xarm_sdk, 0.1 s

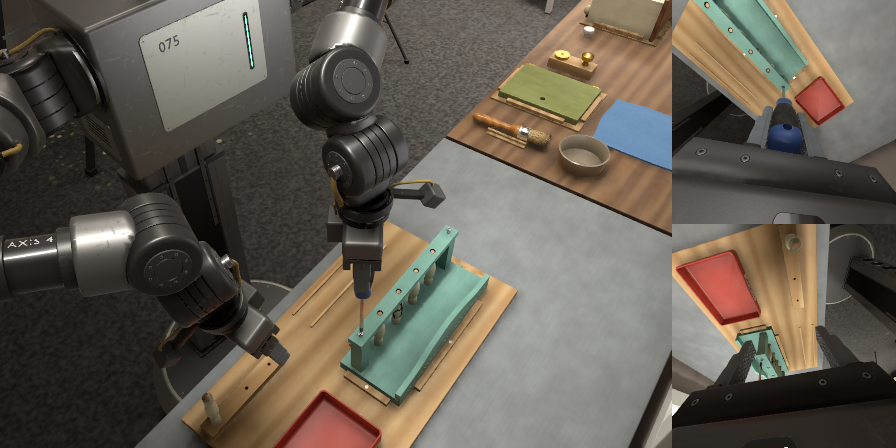R 459 -210 205, -4 31 -95, -99 -13 0, 84. L 527 -67 286, 0 0 -100, 66 -75 0, 32. Base. Camera 860 -433 925, -49 47 -74, 71 71 -2
right.set_servo_cartesian([458.6, -210.1, 205.2, 180.0, 18.1, -82.6])
right.set_gripper_position(653)
left.set_servo_cartesian([527.1, -66.6, 285.8, 179.9, 0.1, 41.4])
left.set_gripper_position(247)
base.move(0.0, 0.0, 0.0)

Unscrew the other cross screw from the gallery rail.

right.set_servo_cartesian([458.7, -210.2, 204.9, 180.0, 18.1, -82.6])
left.set_servo_cartesian([526.5, -67.5, 285.6, 179.9, 0.1, 13.9])
left.set_gripper_position(0)
